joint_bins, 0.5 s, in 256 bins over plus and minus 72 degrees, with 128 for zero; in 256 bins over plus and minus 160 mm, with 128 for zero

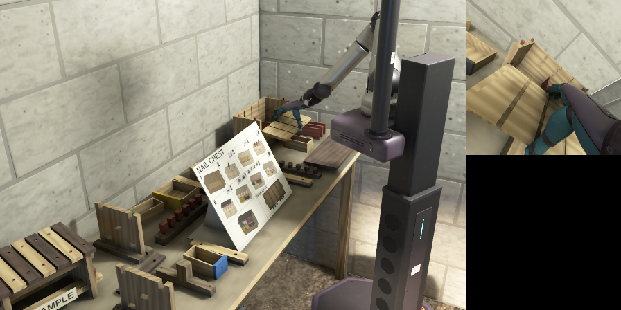R joints 46 66 42 108 -14 -16 -49, 574 -1 105, 19 7 -98, 87 44 20, 96, tips 16 -17 120, 21 112 121, 4 112 122, -12 112 119, -28 105 102. Torso joints 822. Base. Camera -1007 1295 930, 76 -49 -43, -55 -83 -3

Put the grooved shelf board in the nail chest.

125 127 126 126 131 130 129 255 128 128 128 128 128 128 128 128 128 128 128 128 128 128 128 128 128 128 128
